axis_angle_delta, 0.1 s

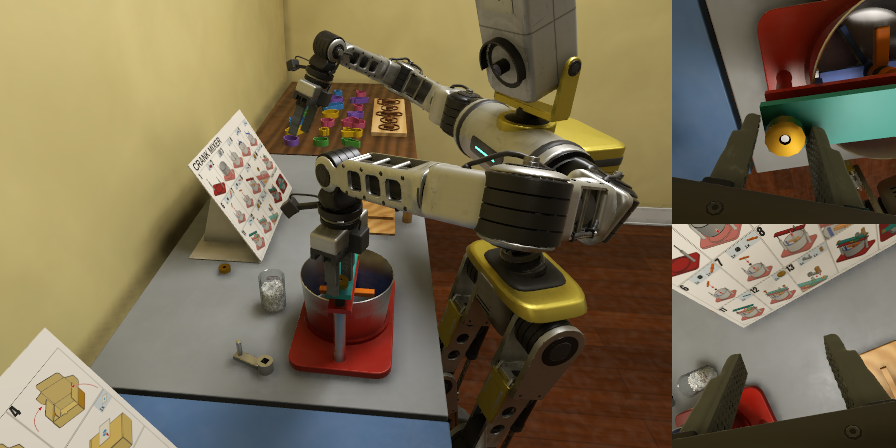R 406 -391 299, 38 1 -93, -54 -81 -23, 64. L 420 121 206, 0 0 -100, -67 -75 0, 39. Base. Camera 567 745 705, -19 -84 -52, -98 22 0

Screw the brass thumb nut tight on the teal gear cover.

right position: 0.0 0.0 0.0
left position: 0.0 0.0 0.0; rotation: 0.00 0.00 1.00 28.0
base: 0.0 0.0 0.0
